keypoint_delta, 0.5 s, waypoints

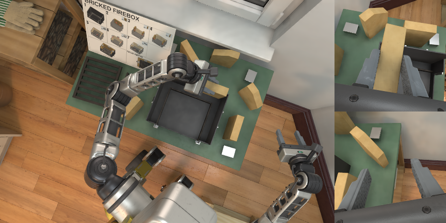R 455 911 3, 6 67 74, 100 0 -8, 60. L 160 853 175, 65 74 -17, -36 10 -93, 32. Base. Camera 1184, -1 100 10, 100 1 0

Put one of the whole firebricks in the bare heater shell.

R500500499 L501605504513496529490502470 B500500500
